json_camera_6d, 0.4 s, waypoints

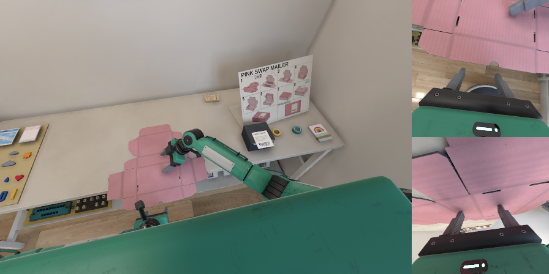R -195 116 810, -69 53 49, 22 80 -56, 80. L -202 309 716, -12 1 99, 98 -18 12, 70. Base. Head -12 55. Camera 1548, 0 -57 -82
{"right": {"position": [-0.195, 0.116, 0.810], "rotation": [0.687, 0.279, 0.671, 0.221, 0.799, -0.559], "gripper": 0.080}, "left": {"position": [-0.202, 0.309, 0.716], "rotation": [-0.177, -0.984, -0.013, 0.976, -0.177, 0.123], "gripper": 0.070}, "base": [0.000, 0.000, 0.000], "head": [-0.209, 0.959]}

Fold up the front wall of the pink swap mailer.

{"right": {"position": [-0.195, 0.119, 0.815], "rotation": [0.693, 0.275, 0.666, 0.219, 0.800, -0.558], "gripper": 0.080}, "left": {"position": [-0.201, 0.309, 0.717], "rotation": [-0.178, -0.984, -0.012, 0.976, -0.178, 0.123], "gripper": 0.070}, "base": [0.000, 0.000, 0.000], "head": [-0.208, 0.958]}
